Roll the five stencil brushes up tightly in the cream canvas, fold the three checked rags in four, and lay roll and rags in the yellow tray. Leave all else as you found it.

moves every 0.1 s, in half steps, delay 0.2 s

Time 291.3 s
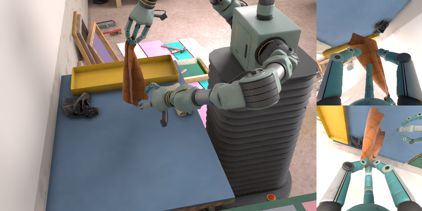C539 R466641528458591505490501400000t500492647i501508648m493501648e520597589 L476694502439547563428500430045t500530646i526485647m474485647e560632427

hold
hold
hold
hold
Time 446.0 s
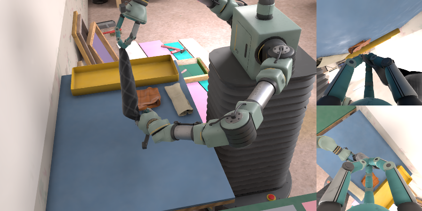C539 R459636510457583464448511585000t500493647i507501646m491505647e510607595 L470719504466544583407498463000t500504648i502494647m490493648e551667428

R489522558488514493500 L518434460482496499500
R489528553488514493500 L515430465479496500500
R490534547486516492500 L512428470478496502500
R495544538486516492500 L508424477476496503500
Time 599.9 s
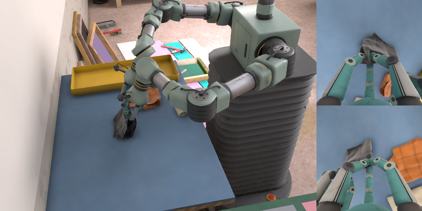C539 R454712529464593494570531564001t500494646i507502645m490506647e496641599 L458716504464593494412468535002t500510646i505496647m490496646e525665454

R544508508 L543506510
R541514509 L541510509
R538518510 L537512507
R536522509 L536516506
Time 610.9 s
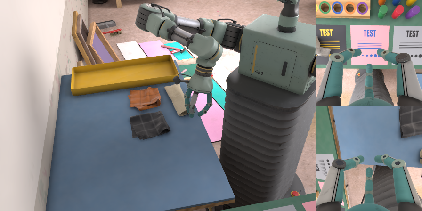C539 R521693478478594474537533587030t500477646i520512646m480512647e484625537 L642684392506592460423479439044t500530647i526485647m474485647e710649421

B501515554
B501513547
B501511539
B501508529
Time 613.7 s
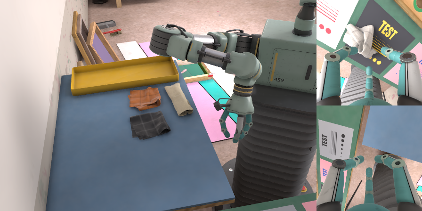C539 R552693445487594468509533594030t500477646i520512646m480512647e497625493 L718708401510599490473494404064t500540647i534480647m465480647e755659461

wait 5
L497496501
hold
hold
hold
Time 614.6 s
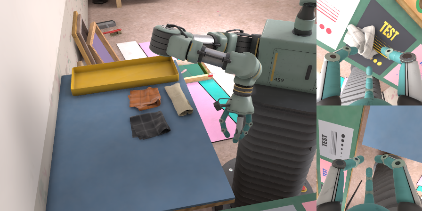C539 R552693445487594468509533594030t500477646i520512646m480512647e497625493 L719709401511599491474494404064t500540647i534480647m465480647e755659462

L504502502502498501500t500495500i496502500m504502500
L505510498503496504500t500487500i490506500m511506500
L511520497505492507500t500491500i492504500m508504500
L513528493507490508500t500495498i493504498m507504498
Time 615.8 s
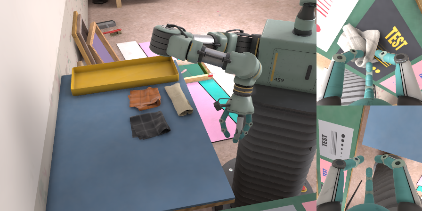C539 R552693445487594468509533594030t500477646i520512646m480512647e497625493 L724723397501600500488500401031t500524646i520488645m480489645e755660460

L498526504
L499518502498500499500
hold
hold
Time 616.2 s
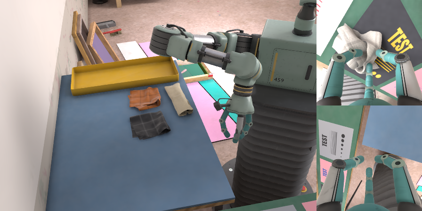C539 R552693445487594468509533594030t500477646i520512646m480512647e497625493 L724730397500600501489501401038t500527646i523486647m477487646e754660460

hold
Lt500496500i496503499m503502500
Lt500495500i495503499m504502500
Lt500495500i495503500
Lt500495500i496502500m504502500
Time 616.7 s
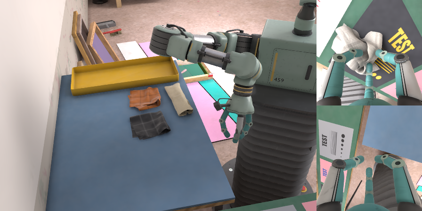C539 R552693445487594468509533594030t500477646i520512646m480512647e497625493 L724731397500600500488500401034t500525646i521488647m478487646e754660460

Lt500495500i496502500m504502500
Lt500495500i496502500m504502500
Lt500495500i496502500m504502500
Lt500495500i496502500m504502500
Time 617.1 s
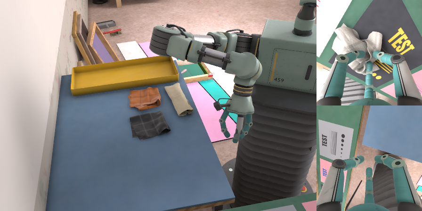C539 R552693445487594468509533594030t500477646i520512646m480512647e497625493 L724731397500600500488500401023t500518646i517490647m482490646e754660460

Lt500495500i495503500m504502500
Lt500495500m504503500
Lt500495500i495503500m504503500
Lt500495500i495503500m505503500
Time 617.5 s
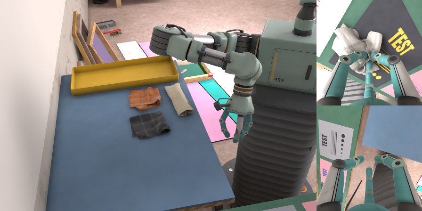C539 R552693445487594468509533594030t500477646i520512646m480512647e497625493 L724731397500600500488500401012t500512647i512493647m486492647e754660460

Lt500495500i495503500m505503500
Lt500494500i494504499m506503500
Lt500493499i492504498m507504499
Lt500493499i496502498m508504499
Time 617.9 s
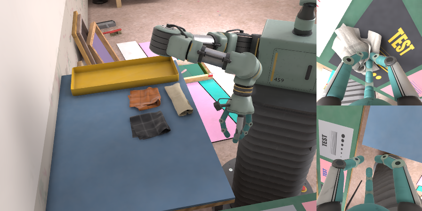C539 R552693445487594468509533594030t500477646i520512646m480512647e497625493 L724731397500600500488500401005t500508648i509495649m489494648e754660460

Lt500494497i491505496m508504496
Lt500487493i483510490m516509490
Lt500481489i476514484m523513484
Lt500479488i474516482m525514482
Lt500480488
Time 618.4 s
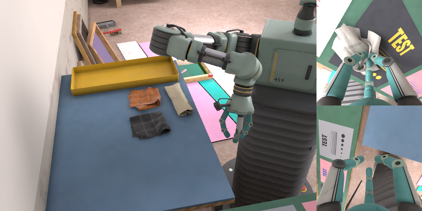C539 R552693445487594468509533594030t500477646i520512646m480512647e497625493 L724731397500600500488500401003t500506649i509494649m491495649e754660460

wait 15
L499492502
L498484504
L498474504
L498466504
L499458502
L498456504
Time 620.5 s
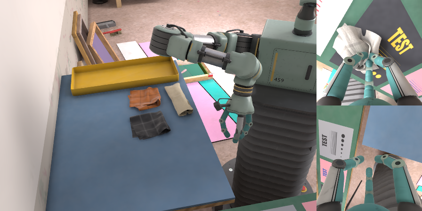C539 R552693445487594468509533594030t500477646i520512646m480512647e497625493 L724729397500600500488500401002t500506648i509494649m491494649e755660460

L498454504
L498452504
L498452504
L496452503
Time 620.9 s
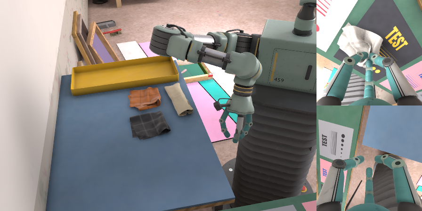C539 R552693445487594468509533594030t500477646i520512646m480512647e497625493 L724722397500600500488500401002t500506648i509494649m491494649e755660461

L498454504
L496452503
L498452504
L498454504
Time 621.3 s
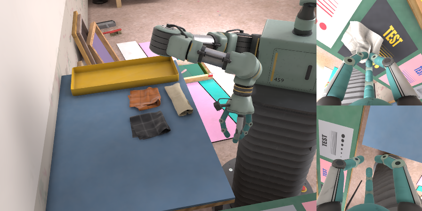C539 R552693445487594468509533594030t500477646i520512646m480512647e497625493 L724714397500600500488500401002t500506648i509494649m491494649e755659461

L498458504
L496464503
L496470503
L498478504
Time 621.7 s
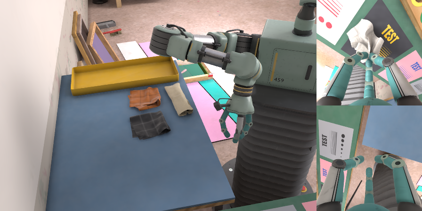C539 R552693445487594468509533594030t500477646i520512646m480512647e497625493 L724707398500600500488500401002t500506648i509494649m491494649e755658460

L499486502
L499492502
hold
hold
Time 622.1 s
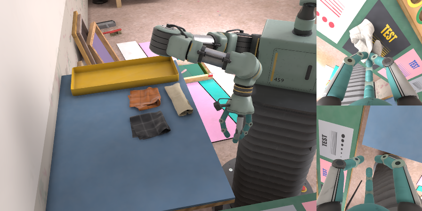C539 R552693445487594468509533594030t500477646i520512646m480512647e497625493 L723703398500600500488500401002t500506648i509494649m491494649e754658459

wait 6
Re501502498 Le500492500
hold
hold
Re501500498 Le498490499
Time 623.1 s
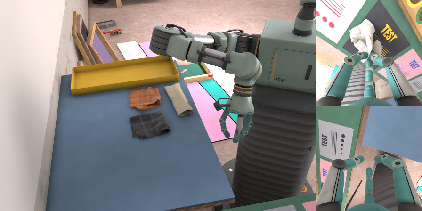C539 R552693445487594468509533594030t500477646i520512646m480512647e497625493 L723703397500600500488500401002t500506648i509494649m491494649e754657459

hold
hold
Re501502498 Le498490499
hold
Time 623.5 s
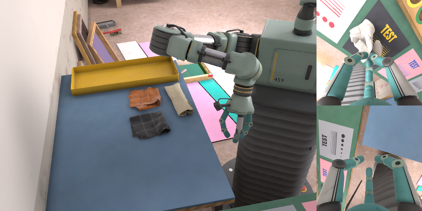C539 R552693445487594468509533594030t500477646i520512646m480512647e497625493 L723703398500600501488500401002t500506648i509494649m491494649e754656459

hold
Re501500498 Le498488499
hold
Le497484501
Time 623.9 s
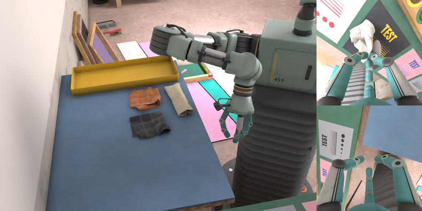C539 R552693445487594468509533594030t500477646i520512646m480512647e497625493 L723703397500600500488500401002t500506648i509494649m491494649e754654460

hold
Le497484501
Le496480498
hold
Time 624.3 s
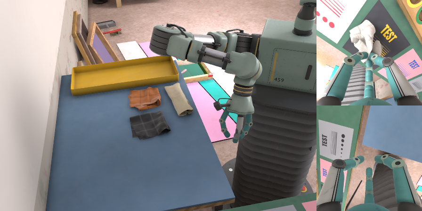C539 R552693445487594468509533594030t500477646i520512646m480512647e497625493 L723703397500600500489500401002t500506648i509494649m491494649e755651460

Le497476501
Le497474501
L500492504498500499500e496468503
L497482505496500498500e499474506
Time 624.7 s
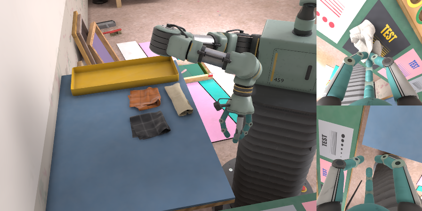C539 R552693445487594468509533594030t500477646i520512646m480512647e497625493 L723703397500600500488500401002t500506648i509494649m491494649e754648461

L497468505495500497500e499478506
L494452506491500495500e499480506
L494440506489500494500e498476508
L494430506489500494500
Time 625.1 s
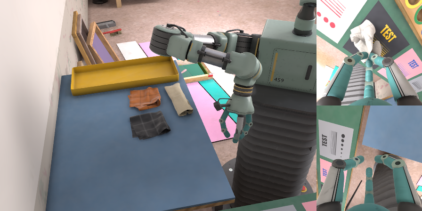C539 R552693445487594468509533594030t500477646i520512646m480512647e497625493 L723700398501600499488499401002t500506648i509494649m491494649e754642462

L493424508490500492500
L492424507489500492500
L492422507489502492500
L492424507489502492500
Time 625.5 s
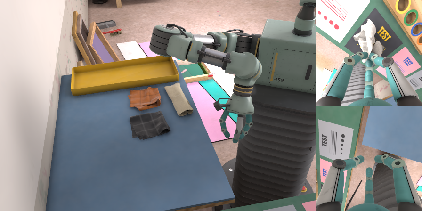C539 R552693445487594468509533594030t500477646i520512646m480512647e497625493 L722689398505600493488493401002t500506648i509494649m491494649e753637464

L492424507488502493500
L487424507486502492500
L484424505486502492500
L479426505486504492500
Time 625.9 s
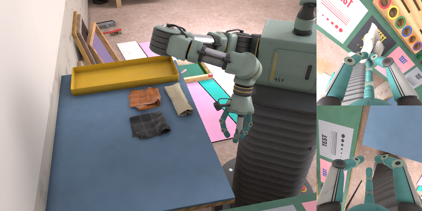C539 R552693445487594468509533594030t500477646i520512646m480512647e497625493 L721676398510598485487487402002t500506648i509494649m491494649e752629466

L476428503486506492500e485462506
L471430502483510493500
L468430501483510493500
L465432501484512491500
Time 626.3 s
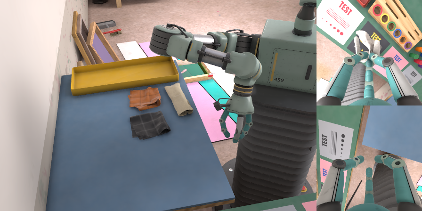C539 R552693445487594468509533594030t500477646i520512646m480512647e497625493 L718663398514596477484479404002t500506648i509494649m491494649e749621468

L463436500486510492500
L468444501486510492500
L474454502489508496500
L481466501490506497500
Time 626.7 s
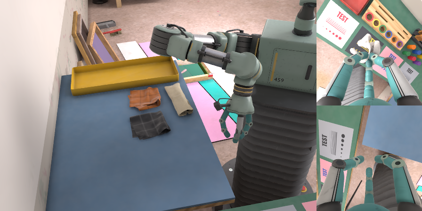C539 R552693445487594468509533594030t500477646i520512646m480512647e497625493 L712651398517593466476471407002t500506648i509494649m491494649e746614470

L487476502495504497500
hold
L496494503
hold
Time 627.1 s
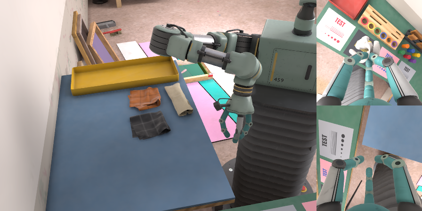C539 R552693445487594468509533594030t500477646i520512646m480512647e497625493 L708644397518590460472466410002t500506648i509494649m491494649e744610471

hold
hold
hold
hold
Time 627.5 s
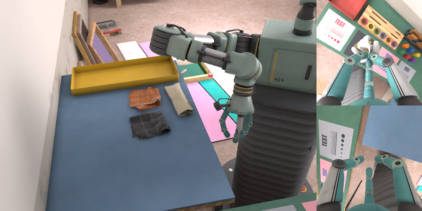C539 R552693445487594468509533594030t500477646i520512646m480512647e497625493 L708644397518590460471466410002t500506648i509494649m491494649e744609471

L500498504
hold
hold
hold
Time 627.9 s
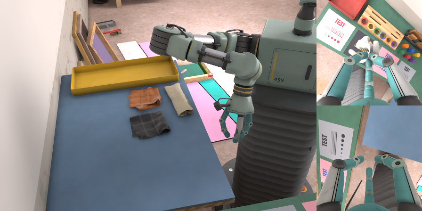C539 R552693445487594468509533594030t500477646i520512646m480512647e497625493 L708644397518590460471466410002t500506648i509494649m491494649e744609471

hold
hold
hold
hold
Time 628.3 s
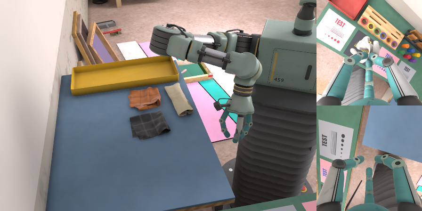C539 R552693445487594468509533594030t500477646i520512646m480512647e497625493 L708644397518590460471466410002t500506648i509494649m491494649e744609471

hold
hold
hold
hold
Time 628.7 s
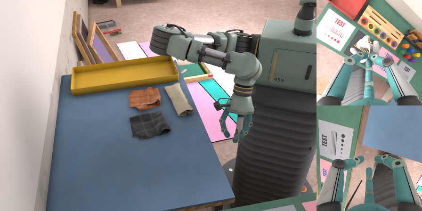C539 R552693445487594468509533594030t500477646i520512646m480512647e497625493 L708644397518590460471466410002t500506648i509494649m491494649e744609471

hold
B500500499
B500500493
B501499484
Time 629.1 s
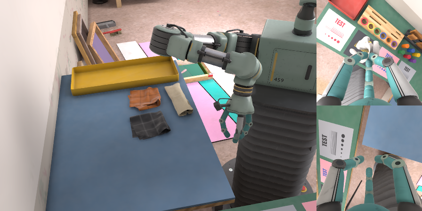C539 R552693445487594468509533594030t500477646i520512646m480512647e497625493 L708644397518590460471466410002t500506648i509494649m491494649e744609471

B502499474
B502498466
B503498457
B503498449
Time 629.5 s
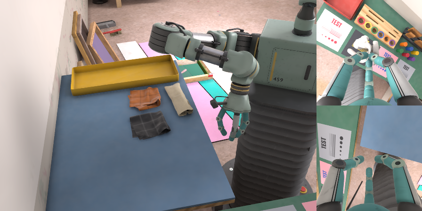C539 R548693448485594469513533594030t500477646i520512646m480512647e495625498 L702644393516590459467466412002t500506648i509494649m491494649e741609465

L500496504 B503497441
B504497435
B504497429
B504496425
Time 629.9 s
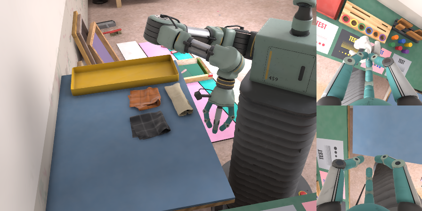C539 R536693459481594472527533591030t500477646i520512646m480512647e491625517 L680644382510590457455466418002t500506648i509494649m491494649e729609448

B505496422
B505496419
B505496418
B505496418
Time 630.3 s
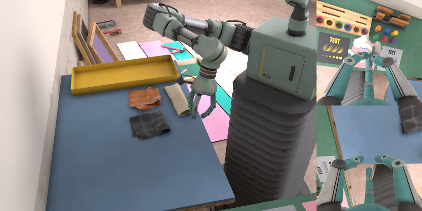C539 R521693479475594476546533583030t500477646i520512646m480512647e490625545 L646644372501590456438466429002t500505648i509494649m491494649e708609426

B505496419
B504496421
B504496424
B504497429
